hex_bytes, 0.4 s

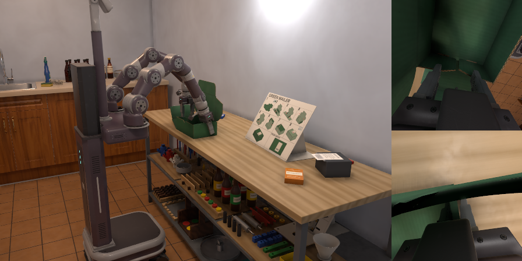R 87 573 1946, 32 95 7, 47 -9 -88, 17. L -57 512 2142, 1 100 1, -85 1 -52, 61. Base. Camera 602, 0 28 96, 100 1 0

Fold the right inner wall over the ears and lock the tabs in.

7EC7F483C800800800FFF8007FD8038008008005A3800800800
